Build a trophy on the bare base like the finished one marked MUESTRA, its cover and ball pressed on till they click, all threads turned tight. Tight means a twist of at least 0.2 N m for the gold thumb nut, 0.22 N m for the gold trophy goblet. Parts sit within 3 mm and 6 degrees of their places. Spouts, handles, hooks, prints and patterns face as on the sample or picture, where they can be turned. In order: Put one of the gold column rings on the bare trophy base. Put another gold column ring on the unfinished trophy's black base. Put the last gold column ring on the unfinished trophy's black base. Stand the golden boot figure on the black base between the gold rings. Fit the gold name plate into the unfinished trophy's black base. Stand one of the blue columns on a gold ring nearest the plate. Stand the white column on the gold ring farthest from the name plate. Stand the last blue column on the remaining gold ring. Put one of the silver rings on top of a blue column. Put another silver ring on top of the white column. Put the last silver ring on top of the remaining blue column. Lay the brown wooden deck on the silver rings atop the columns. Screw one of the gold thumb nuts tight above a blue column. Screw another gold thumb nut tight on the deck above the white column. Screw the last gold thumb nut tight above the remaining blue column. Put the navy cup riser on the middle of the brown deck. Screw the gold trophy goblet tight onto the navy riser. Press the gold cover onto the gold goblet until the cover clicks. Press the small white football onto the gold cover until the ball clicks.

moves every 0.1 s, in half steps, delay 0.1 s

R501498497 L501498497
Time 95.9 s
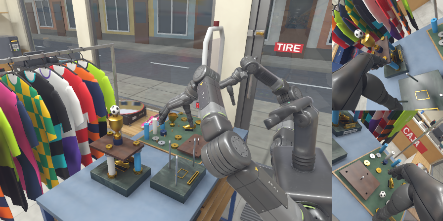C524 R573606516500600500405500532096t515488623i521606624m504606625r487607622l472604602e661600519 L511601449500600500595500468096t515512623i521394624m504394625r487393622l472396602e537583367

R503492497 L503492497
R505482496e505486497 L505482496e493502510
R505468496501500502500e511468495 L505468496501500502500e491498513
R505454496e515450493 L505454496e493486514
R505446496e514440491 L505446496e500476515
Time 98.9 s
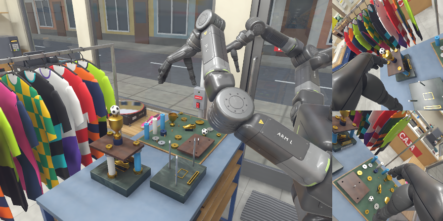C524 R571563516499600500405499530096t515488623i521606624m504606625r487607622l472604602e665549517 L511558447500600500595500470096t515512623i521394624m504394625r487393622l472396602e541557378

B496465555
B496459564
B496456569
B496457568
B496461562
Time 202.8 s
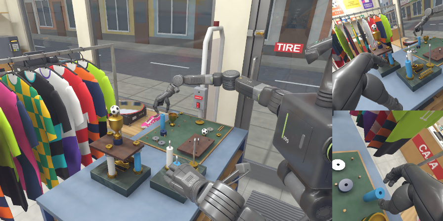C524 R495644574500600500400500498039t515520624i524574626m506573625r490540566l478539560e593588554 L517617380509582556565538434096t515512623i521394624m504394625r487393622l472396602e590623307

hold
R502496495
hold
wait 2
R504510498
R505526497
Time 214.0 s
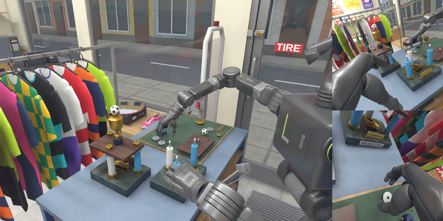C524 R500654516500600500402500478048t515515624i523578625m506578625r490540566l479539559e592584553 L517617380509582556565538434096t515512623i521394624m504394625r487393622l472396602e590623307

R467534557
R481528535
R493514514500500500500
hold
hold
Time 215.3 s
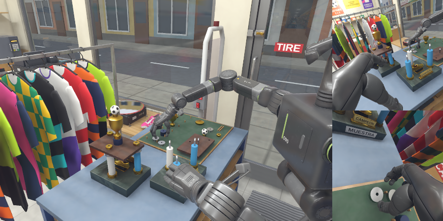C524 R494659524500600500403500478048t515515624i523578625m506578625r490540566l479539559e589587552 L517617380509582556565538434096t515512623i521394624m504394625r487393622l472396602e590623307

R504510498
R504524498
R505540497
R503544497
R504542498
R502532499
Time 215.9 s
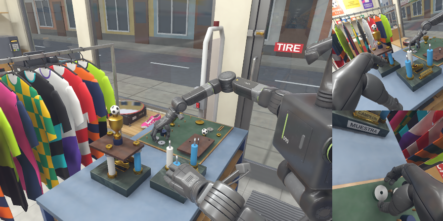C524 R495667524500600500403500477048t515515624i523578625m506578625r490540566l479539559e587591551 L517617380509582556565538434096t515512623i521394624m504394625r487393622l472396602e590623307

R503516501
R502504499
hold
hold
Rt500505500i500495500m501496500
hold
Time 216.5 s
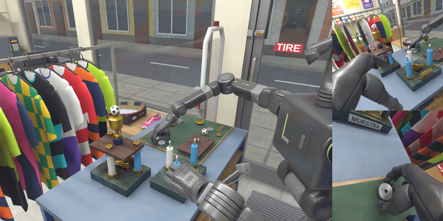C524 R495671524500600500403500478048t515516624i523578625m506578625r490540566l479539559e587591551 L517617380509582556565538434096t515512623i521394624m504394625r487393622l472396602e590623307

Rt500505500i500495500m500496500
Rt500504500i500495500m500496500
Ri500495500m500496500
Rt500499500i500501500m500496501
Ri500501500m500496501
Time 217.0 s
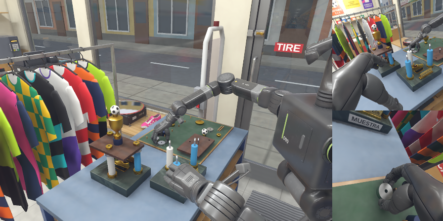C524 R495671524500600500403500478037t515520624i524572626m506571625r490540566l479539559e587591551 L517617380509582556565538434096t515512623i521394624m504394625r487393622l472396602e590623307

Rt500505499i500497499m500500499
Rt501514498i500493499m500497498r500500498l500501498
Ri499493499r500500497l501500497
Rt501513498i499493499m500494499r500500497l501501497
R502494499t501513497i499492498m500494498r500500497l501501497
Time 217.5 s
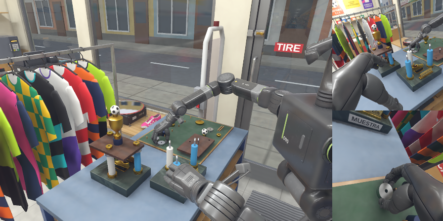C524 R495671524500600500403500478034t515522624i524571625m506571625r490540563l479539557e587591551 L517617380509582556565538434096t515512623i521394624m504394625r487393622l472396602e590623307

R502480499t501515497i499491498m500492498r500500497
R502460499r500500497l500500498
R502430499t501516497r500500497l500500498e514474507
R502406499i499491498l500500498e517468508
R503384497t501517496r500501497l500501498e517464508
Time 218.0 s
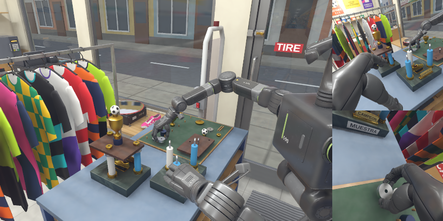C524 R495659524500600500403500478034t515522624i524570625m507570625r490540559l479540553e590587552 L517617380509582556565538434096t515512623i521394624m504394625r487393622l472396602e590622307

R505382491e516468506
R506378480500498500500t501518496i498490498m499491497l500501499e512460501
R508386461t502520495i498489498m499490497r500501499l500501499
R511402438500496500500
R514418416r499501499
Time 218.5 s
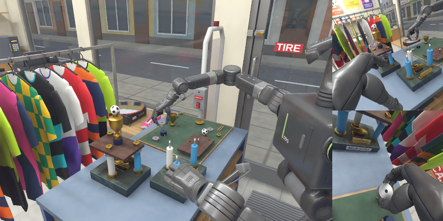C524 R496633517500600500403500476033t515522624i524570626m506570625r490542556l478542551e592579552 L517617380509582556565538434096t515512623i521394624m504394625r487393622l472396602e590623307

R518440397500496500500r499502499
R520458387500496500500e473466475
R522474382500494500500e469466470
R521480384500494500500
R521482384500494500500
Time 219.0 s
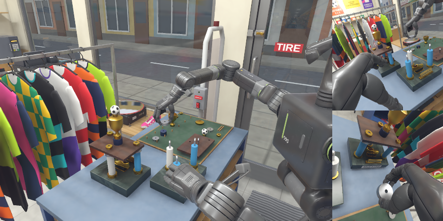C524 R500623491500600500404500473033t515522624i524570626m506570625r490543556l478542551e586571546 L517617380509582556565538434096t515512623i521394624m504394625r487393622l472396602e590623307

R522482382500494500500
R522482382e454468448
R522484382500496500500e455462441
R522482380500494500500e455462435
R522482382500494500500e455468431
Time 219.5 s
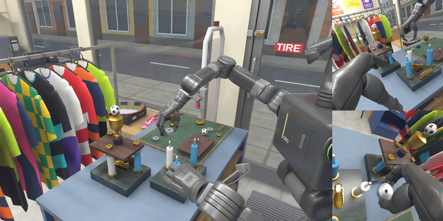C524 R505619462500600500405500469033t515522624i524570626m506570625r490543556l478542551e575563534 L517617380509582556565538434096t515512623i521394624m504394625r487393622l472396602e590623307

R521480384498494501500e456474428
R520482385e458474424
R520490391498496501500e461478421
R519500403500496500500e466484426
R514516434500496500500e476496447
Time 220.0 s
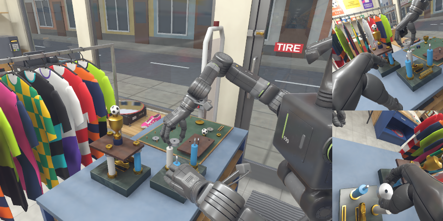C524 R510617435500600500406500465033t515522624i524570626m506570625r490543556l478542551e566557515 L517617380509582556565538434096t515512623i521394624m504394625r487393622l472396602e590623307

R507524468
R504520494t500520495
hold
hold
hold
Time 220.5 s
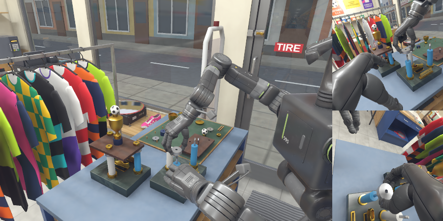C524 R510620431500600500407500464033t514522624i524570626m506570625r490543556l478542551e564558512 L517617380509582556565538434096t515512623i521394624m504394625r487393622l472396602e590623307

hold
hold
hold
R503498505
hold
R503498505
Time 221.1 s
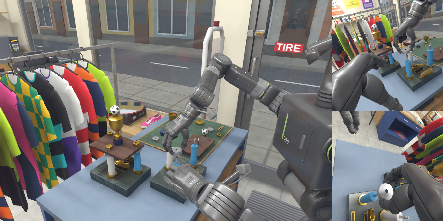C524 R510620431500600500407500464033t514522624i524570626m506570625r490543556l478542551e564558512 L517617380509582556565538434096t515512623i521394624m504394625r487393622l472396602e590623307

hold
hold
R503508501497500499500
R504516500495500498500
R504520500t503520495m500490496
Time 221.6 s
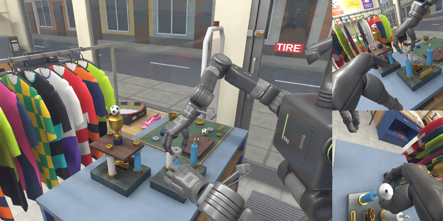C524 R510622431501600499407500464033t514522624i524570626m506570625r490543556l478542551e563559513 L517617380509582556565538434096t515512623i521394624m504394625r487393622l472396602e590623307

R505516502
R503512503
R503510501
hold
hold
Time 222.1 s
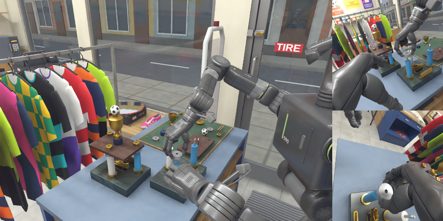C524 R511626430501600498407500464033t515522624i524570626m506570625r490543556l478542551e562561513 L517617380509582556565538434096t515512623i521394624m504394625r487393622l472396602e590623307

hold
R503508503
R503518503
R503528503
R502530504t500520495
R501528502
